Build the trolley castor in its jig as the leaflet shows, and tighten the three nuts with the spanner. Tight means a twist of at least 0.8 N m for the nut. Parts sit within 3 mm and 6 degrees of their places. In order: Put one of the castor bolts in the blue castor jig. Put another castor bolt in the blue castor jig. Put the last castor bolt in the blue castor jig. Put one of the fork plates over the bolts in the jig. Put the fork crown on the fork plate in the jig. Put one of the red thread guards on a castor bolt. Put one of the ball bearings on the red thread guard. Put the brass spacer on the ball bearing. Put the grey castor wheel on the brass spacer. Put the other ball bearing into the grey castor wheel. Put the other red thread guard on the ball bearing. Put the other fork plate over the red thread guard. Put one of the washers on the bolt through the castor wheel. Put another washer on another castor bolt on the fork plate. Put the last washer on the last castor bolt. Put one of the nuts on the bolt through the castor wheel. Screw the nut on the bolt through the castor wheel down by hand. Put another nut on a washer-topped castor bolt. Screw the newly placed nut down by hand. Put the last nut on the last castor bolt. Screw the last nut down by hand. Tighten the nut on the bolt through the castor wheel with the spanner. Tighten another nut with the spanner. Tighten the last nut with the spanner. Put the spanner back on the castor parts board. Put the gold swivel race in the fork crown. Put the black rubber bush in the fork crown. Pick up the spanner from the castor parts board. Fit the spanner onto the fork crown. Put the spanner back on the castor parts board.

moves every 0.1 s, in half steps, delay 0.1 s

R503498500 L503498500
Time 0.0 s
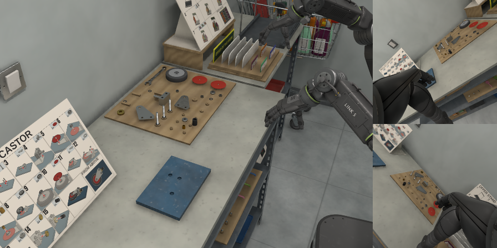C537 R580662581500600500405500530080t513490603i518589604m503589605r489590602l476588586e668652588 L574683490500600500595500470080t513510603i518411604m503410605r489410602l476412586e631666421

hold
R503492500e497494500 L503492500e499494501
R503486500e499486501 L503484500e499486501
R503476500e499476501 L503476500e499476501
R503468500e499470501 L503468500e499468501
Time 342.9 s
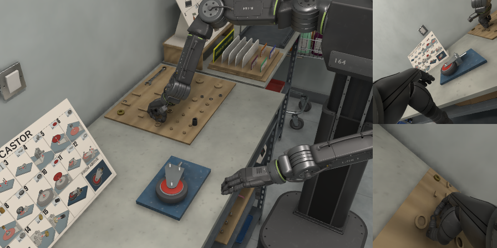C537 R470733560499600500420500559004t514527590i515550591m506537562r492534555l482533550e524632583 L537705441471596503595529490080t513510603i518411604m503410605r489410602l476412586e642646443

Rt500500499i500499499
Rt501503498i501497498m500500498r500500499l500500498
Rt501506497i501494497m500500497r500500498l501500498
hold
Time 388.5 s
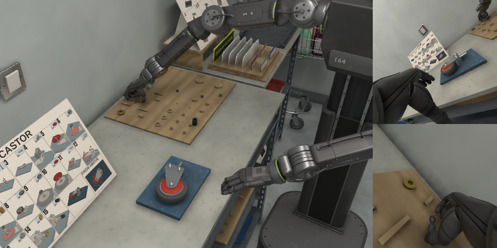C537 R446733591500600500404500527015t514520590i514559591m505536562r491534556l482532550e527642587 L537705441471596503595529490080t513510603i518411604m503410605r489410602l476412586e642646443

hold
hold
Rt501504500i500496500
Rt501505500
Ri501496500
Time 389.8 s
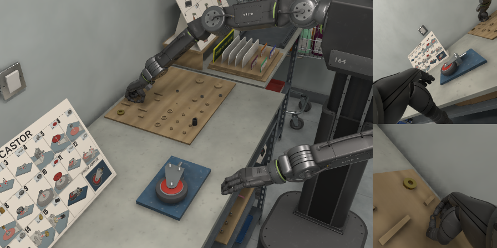C537 R446733591500600500404499527004t515527591i515550592m505536562r491534556l482532550e527642587 L537705441471596503595529490080t513510603i518411604m503410605r489410602l476412586e642646443

Rt501505497i501495497m500500497r500500497l500500498
Ri501494497
Rt501507498m500500497r500500498l501500498
Rm500500497r500500498l501500498
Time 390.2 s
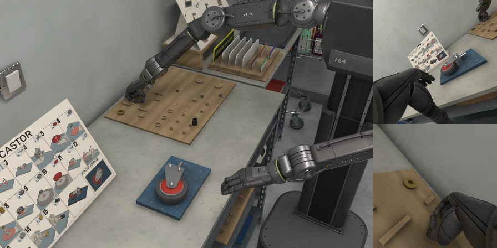C537 R446733591500600500404500527004t515526590i515549591m505537560r492534553l482533549e527642587 L537705441471596503595529490080t513510603i518411604m503410605r489410602l476412586e642646443

Rr500500498
Rm500500497r500500498l500500498
hold
R504496499i501493497m500500498r500500498l500500498
R504494499m500500498r500500498
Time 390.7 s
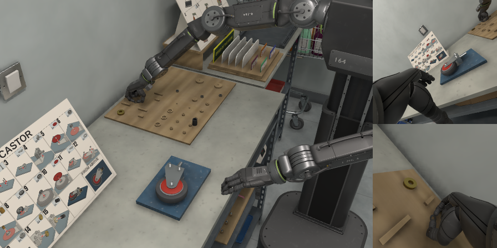C537 R446733591500600500404500527004t515527590i515550591m505537555r492534551l482533546e527642587 L537705441471596503595529490080t513510603i518411604m503410605r489410602l476412586e642646443

R506492500
R506486500m500501499r500501498l500501499
R506482500
hold
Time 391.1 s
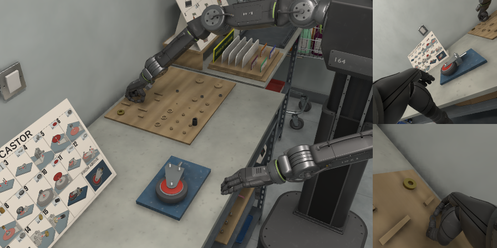C537 R446732591500600500404500527004t515526591i515549591m505537554r492534549l482533544e527641588 L537705441471596503595529490080t513510603i518411604m503410605r489410602l476412586e642646443

hold
Rt500507496i501494497m500500499r500501499l500501499
hold
hold
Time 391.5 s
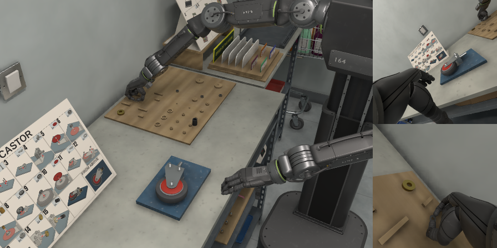C537 R446731591500600500404500527004t515526591i515549591m505538553r492535548l482534544e527639588 L537705441471596503595529490080t513510603i518411604m503410605r489410602l476412586e642646443

R504490499
R504480499t501506497i501495497r499501500
R504468499500498500500t501504498i501497498
R507460496500494500500t500503499i500498499m500500502r500500501l500500501
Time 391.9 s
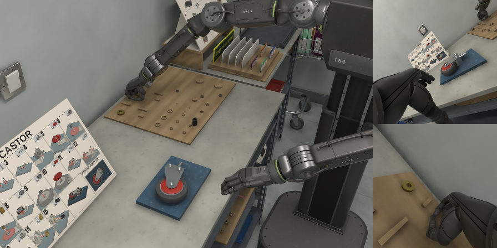C537 R446730591500600500404500527004t514526590i515549591m505537552r492536547l482535543e527638589 L537705441471596503595529490080t513510603i518411604m503410605r489410602l476412586e642646443

R513458481500490500500r500499502
R519460462500488500500m500500503l501499502
R526472439499486501500t500504499i500497499
R533480426499482499500t501504498i501496498
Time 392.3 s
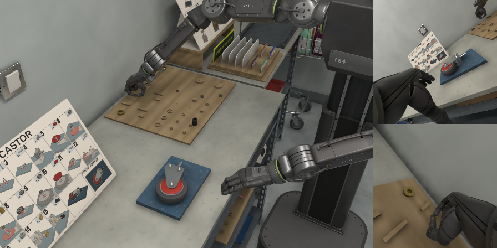C537 R447723588500600501403499523004t514526591i515549591m505537555r491535549l482534544e527631592 L537705441471596503595529490080t513510603i518411604m503410605r489410602l476412586e642646443

R537488412499480499500t501505498i501495498l500501500
R540488400499478499500i501494497m500500499r500501499l500501499
R545490391500476500500t500506497m500500498
R548488385499474501500t500507497i501493497r500501498l500500498
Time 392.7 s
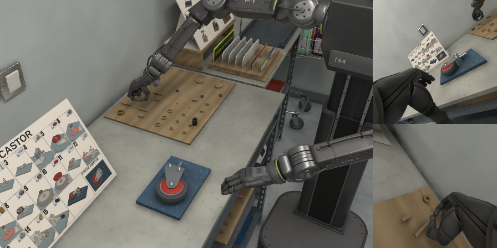C537 R453721574500600501401500511004t515526591i515549592m505537555r491535549l482535545e528626594 L537705441471596503595529490080t513510603i518411604m503410605r489410602l476412586e642646443

R549488380497472500500m500500498
R546490380499472499500
R546488380499472499500
R543488379500474500500
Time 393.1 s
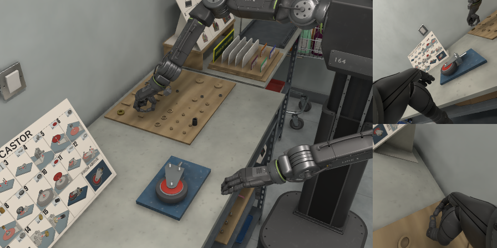C537 R461719553500600500400500495004t514526591i515549592m505537553r491536547l482535543e527626593 L537705441471596503595529490080t513510603i518411604m503410605r489410602l476412586e642646443

R543488379500474500500
R543488379500472500500
R544488378497472500500t501505497i501495497l500501500
R545490375497472500500t501503498i501497498m500500501l500500501
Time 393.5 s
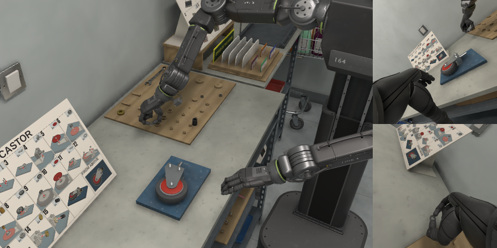C537 R468717531500600501402500479004t514526591i515549592m505537553r491536547l482535543e526631589 L537705441471596503595529490080t513510603i518411604m503410605r489410602l476412586e642646443

R546490377499474499500m500500502r500499501
R547490381500474500500r500499502l501499502
R545488388500476500500t500504499m500500502e491532447
R540486398499476501500
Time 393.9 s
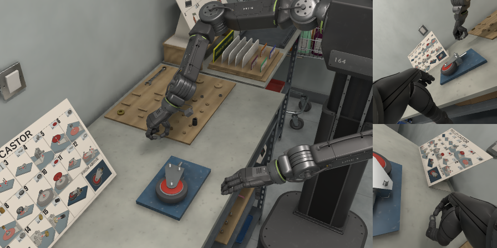C537 R476716509500600500407500463004t515526590i516549592m505537554r491535548l481534544e524638581 L537705441471596503595529490080t513510603i518411604m503410605r489410602l476412586e642646443

R536488407499478501500
R529490418499480501500
R526494429500484500500
R523500442500486500500
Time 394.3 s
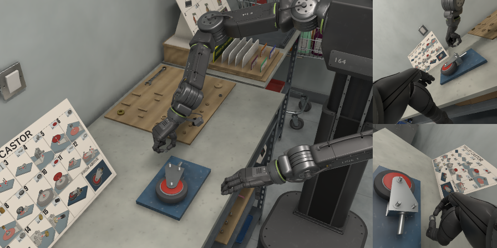C537 R482714492500600500413500451004t515526591i516549592m505537556r491535549l482534545e523643572 L537705441471596503595529490080t513510603i518411604m503410605r489410602l476412586e642645443

R518508457
R512514471
R507512486
hold
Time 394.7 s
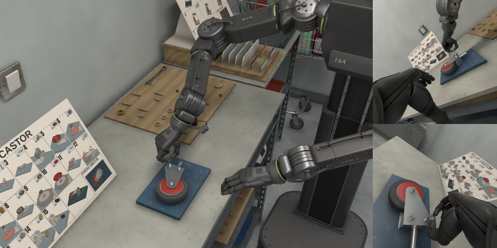C537 R485715483500600500416500445004t515526591i516549592m505537556r491535549l482534545e523646566 L537705441471596503595529490080t513510603i518411604m503410605r489410602l476412586e642645443

hold
hold
R503496500500498500500
hold
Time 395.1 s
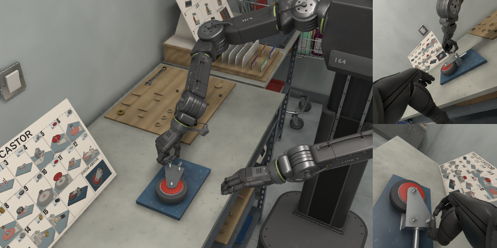C537 R485716483500600500416500445004t515526591i516549592m505537556r491535549l482534545e523647565 L537705441471596503595529490080t513510603i518411604m503410605r489410602l476412586e642645443

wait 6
R501498501
hold
hold
hold
R504500502
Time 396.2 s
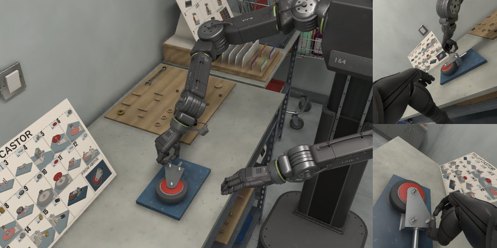C537 R485716483500600500417500445004t515526591i516549592m505537556r491535549l482534545e523647565 L537705441471596503595529490080t513510603i518411604m503410605r489410602l476412586e642645443

hold
R504502502
R503504500
R503506500
R501508501
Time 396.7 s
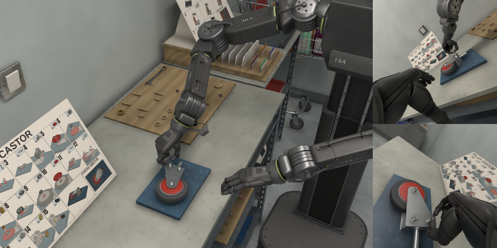C537 R485717483500600500417500445004t515526591i516549592m505537556r491535549l482534545e523647565 L537705441471596503595529490080t513510603i518411604m503410605r489410602l476412586e642645443

R501510501
R503512500
R503514500
R504512502
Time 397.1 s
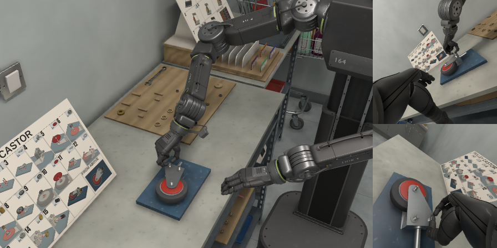C537 R485719483500600500417500445004t515526591i516549592m505537556r491535549l482534545e524648564 L537705441471596503595529490080t513510603i518411604m503410605r489410602l476412586e642645443

hold
R504502502
hold
R503498500
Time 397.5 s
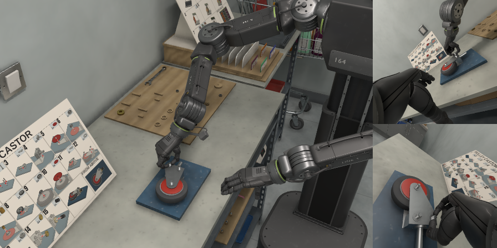C537 R485721483500600500417500445004t515526591i516549592m505537556r491535549l482534545e524649564 L537705441471596503595529490080t513510603i518411604m503410605r489410602l476412586e642645443

hold
hold
Rt500502499i500498499
Rt500499500i500501500
hold
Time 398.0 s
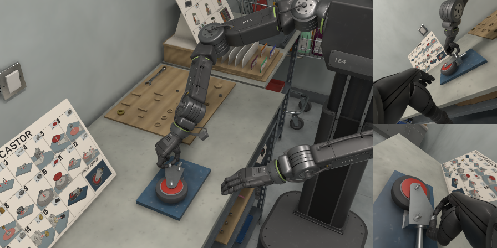C537 R485721483500600500417500445004t515526591i516549592m505537556r491535549l482534545e524649564 L537705441471596503595529490080t513510603i518411604m503410605r489410602l476412586e642645443

Rt500498500i500502500
Rt500494501i499507500m500500503r500500502l500500501
Rt500496500m500499504r500498503l500498502
Rm500500505r500498503l501498503
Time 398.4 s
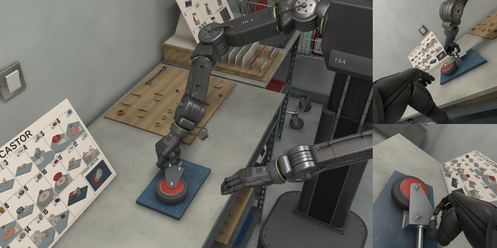C537 R485721483500600500417500445008t514524591i515552592m505537556r491535550l482534545e524649564 L537705441471596503595529490080t513510603i518411604m503410605r489410602l476412586e642645443

Rt500500499m500500504r500499503
hold
Rr500500502l500500501
hold
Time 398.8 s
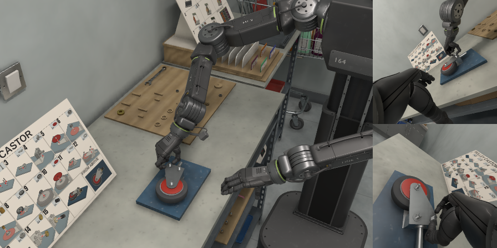C537 R485721483500600500417500445012t514522590i515557592m505537562r492533554l482532548e524649564 L537705441471596503595529490080t513510603i518411604m503410605r489410602l476412586e642645443

hold
R503478503r500500501l500501501
R502460506
R505448527
R506452556l500500501
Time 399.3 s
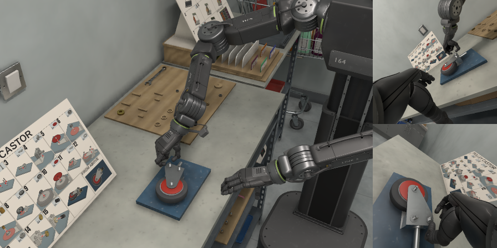C537 R485717483500600500417500445012t514522590i515557592m505537562r492533555l482533549e523648565 L537705441471596503595529490080t513510603i518411604m503410605r489410602l476412586e642645443

R508472597
R508492629
R508506648
R509508655
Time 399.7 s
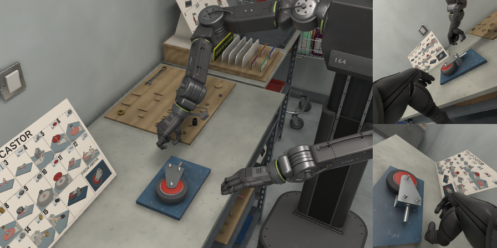C537 R485713501499600500417499445012t514522590i515557592m505537562r492533555l482533550e524639578 L537705441471596503595529489080t513510603i518411604m503410605r489410602l476412586e642645443

R510510659
R510508659499498499500
R510506659
R510504659e534428550
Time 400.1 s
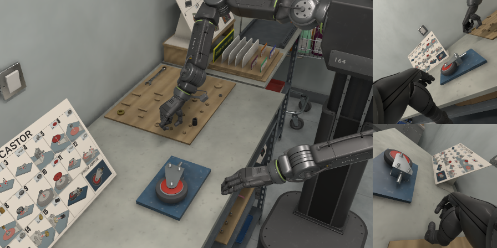C537 R486714528499600499417499444012t514522590i515557592m505537562r492533555l482533550e528624594 L537705441471596503595529490080t513510603i518411604m503410605r489410602l476412586e642646443

R510504659501498499500e539446553
R510504659
R510506659
R511510661
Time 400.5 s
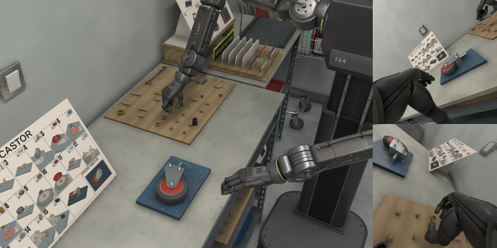C537 R486715556499600499418499443012t514522590i515557592m505537562r492533555l482533550e535613604 L537705441471596503595529490080t513510603i518411604m503410605r489410602l476412586e642645444

R513512662
R511514661501500499500
R513514657
R513514651
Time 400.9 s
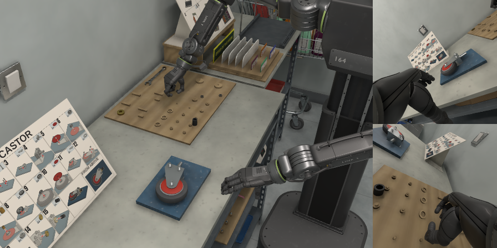C537 R487717584500600499418499443012t514522590i515557592m505537562r492533555l482533550e547615617 L537705441471596503595529490080t513510603i518411604m503410605r489410602l476412586e642646444

R513518635
R511524615500498500500
R508534581
R505538549
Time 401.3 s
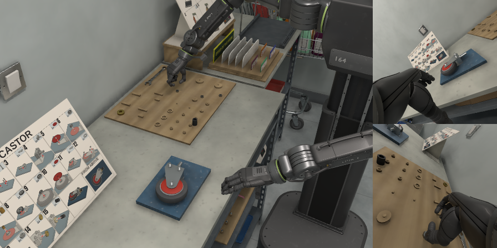C537 R489721607500600499418499442012t514522590i515557592m505537562r492533555l482533550e558623624 L537705441471596503595529490080t513510603i518411604m503410605r489410602l476412586e642646444

R503528521
hold
hold
hold
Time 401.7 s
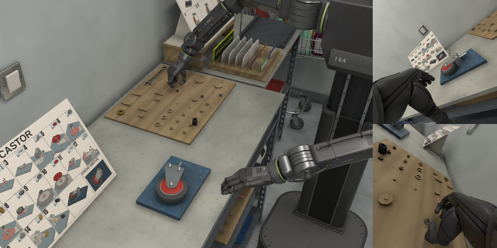C537 R489726611500600499418500442012t514522590i515557592m505537562r492533555l482533550e559629625 L537705441471596503595529490080t513510603i518411604m503410605r489410602l476412586e642646444

hold
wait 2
R501508499
R501518499
R501528499
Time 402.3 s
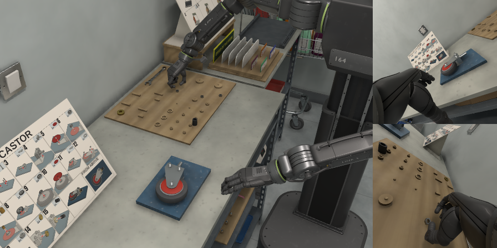C537 R489727611500600499418500442012t514522590i515557592m505537562r492533555l482533550e559630624 L537705441471596503595529490080t513510603i518411604m503410605r489410602l476412586e642646444

R501530499
R501526499
R501518499
R503510500
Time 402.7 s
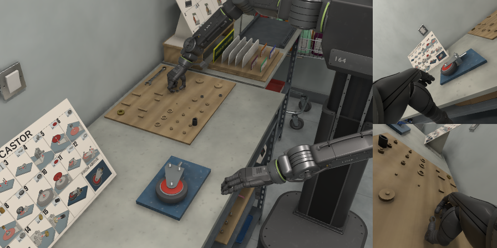C537 R489732611500600499418500442012t514522590i515557592m505537562r492533555l482533550e558635623 L537705441471596503595529490080t513510603i518411604m503410605r489410602l476412586e642646444

hold
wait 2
Ri500501500
Ri499501500
hold
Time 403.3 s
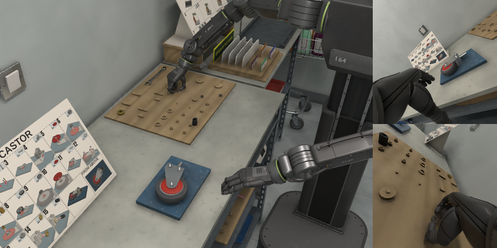C537 R489733611500600499418500442012t514522590i515557591m505537562r492533555l482533550e560638623 L537705441471596503595529490080t513510603i518411604m503410605r489410602l476412586e642646444

R503500500e508514501
Re508516501
hold
hold
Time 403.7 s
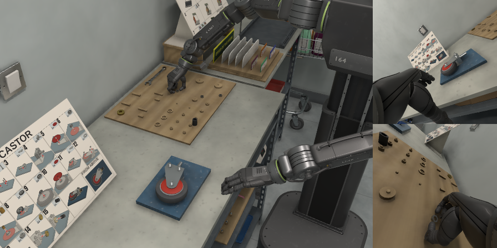C537 R489733611500600500418500442012t514522590i514557591m505537562r492533555l482533550e561639624 L537705441471596503595529490080t513510603i518411604m503410605r489410602l476412586e642646444

Ri500501501
hold
Ri499501501
hold
Ri499501501
Ri499501502
R503502500
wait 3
Rt500505500i500495500
R504500502
R504500502
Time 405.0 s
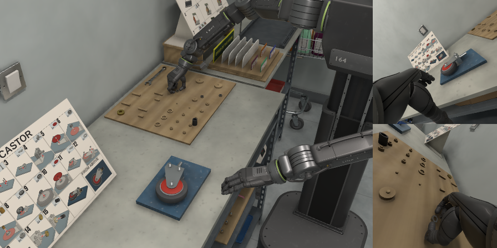C537 R489733611500600499418499442011t514523590i514556591m505537562r492533555l482533550e561640624 L537705441471596503595529490080t513510603i518411604m503410605r489410602l476412586e642646444

Ri500496500
Rt500501500i500496500
Rt500502500i500496500
Rt500500499i500499500
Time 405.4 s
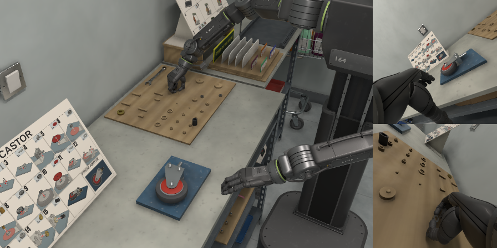C537 R489733611500600499418500442004t514527590i515551591m505537562r492533555l482533550e561640624 L537705441471596503595529490080t513510603i518411604m503410605r489410602l476412586e642646444

Rt501503499i501497499m500500497r500500498l501500498
Ri501496499
Rt500503499r500500497l501500498
Rt500501500i500499500r500500499
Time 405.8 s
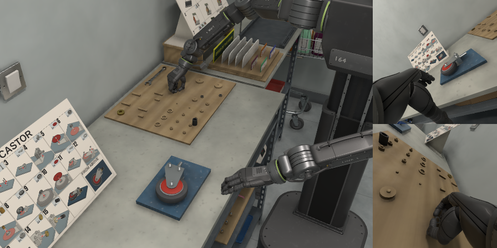C537 R489733611500600500418500442000t515529589i516547590m505537560r492533554l482533549e561640624 L537705441471596503595529490080t513510603i518411604m503410605r489410602l476412586e642646444

Rt500497501i499505501m500500501r500500501l500500501
Rt499492502i498510501m500500502
Rt499491502i498510501
Ri498508501m500500502r500500501l500500501
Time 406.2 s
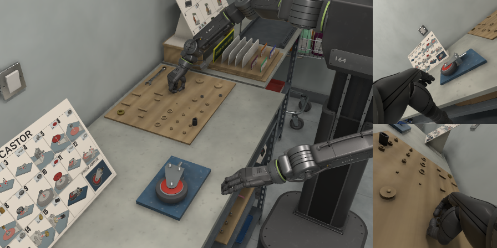C537 R489733611500600499418500442003t515527590i515550591m505537560r492533554l482533549e561640624 L537705441471596503595529490080t513510603i518411604m503410605r489410602l476412586e642646444

Rt500495500i500504500
Rt500496500r500501501
hold
hold
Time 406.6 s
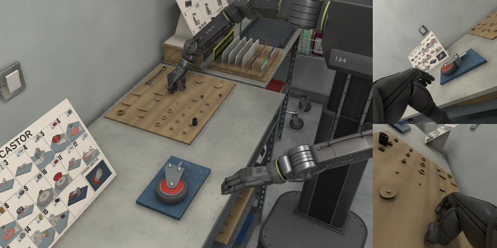C537 R489733611500600500418500442014t514521590i514558591m505537562r492533555l482533550e561639624 L537705441471596503595529490080t513510603i518411604m503410605r489410602l476412586e642646444

Rt500503500i500497500r500500499
Rt500507498i500494498m500500497r500500497l500500498
Rt501509497i501492497l501500498
Rt500498501i500502501m500500501r500500501l500500501
Rm500500502
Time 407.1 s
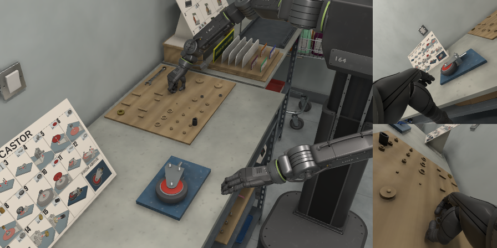C537 R489733611500600500418500442006t514526589i515552589m505537560r492534553l482533548e561640624 L537705441471596503595529490080t513510603i518411604m503410605r489410602l476412586e642646444

R503490500i499505502l500500501
R501476499i499503501m500500501r500500501
R500462500
R499456499
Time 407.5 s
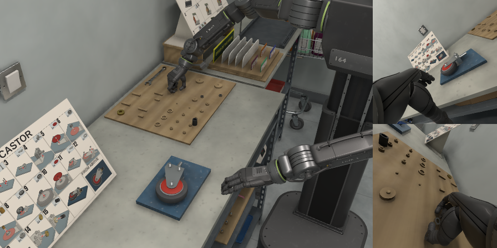C537 R489732611500600500418500442013t514521591i514557591m505537562r492534555l482533550e561638624 L537705441471596503595529490080t513510603i518411604m503410605r489410602l476412586e642646444

R501464499
R501478499
hold
hold
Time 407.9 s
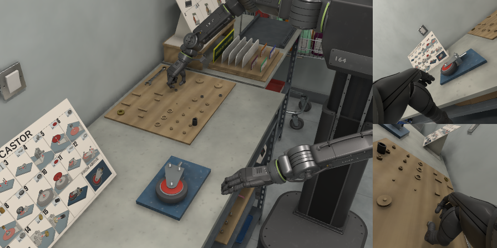C537 R488726611500600500418500442013t514521591i514558591m505537562r492534555l482533550e561632625 L537705441471596503595529490080t513510603i518411604m503410605r489410602l476412586e642646444

hold
hold
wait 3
R501508504500498500500
R499518508500496500500
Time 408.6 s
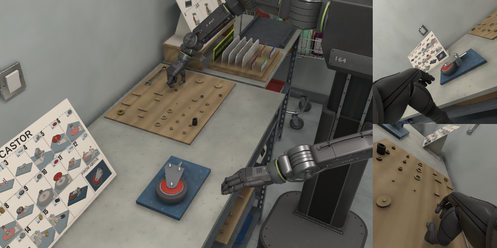C537 R488725611500600500418500442013t514521591i514558591m505537562r492534555l482533550e561632625 L537705441471596503595529490080t513510603i518411604m503410605r489410602l476412586e642646444

R496526511500494500500
R496528511501494501500
R499524508
R501518504
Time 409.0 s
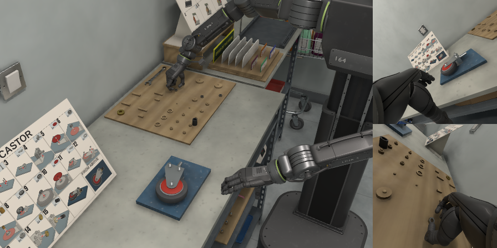C537 R487730612500600500420500439013t514521591i514558591m505537562r492534555l482533550e561638624 L537705441471596503595529490080t513510603i518411604m503410605r489410602l476412586e642646444

R504512502500498500500
R504508499
hold
R503500500
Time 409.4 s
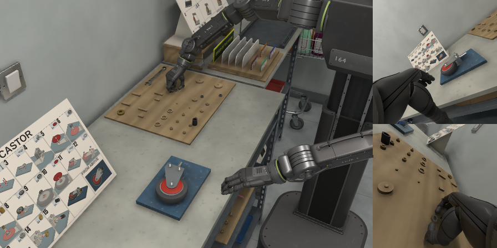C537 R487733613500600500421500439013t514521591i514558591m505537562r492534555l482533550e560641623 L537705441471596503595529490080t513510603i518411604m503410605r489410602l476412586e642646444

hold
hold
Ri500499501
hold
R503500500
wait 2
Rt500505500i500495500
hold
Ri500495500
Rt500502500i500495501
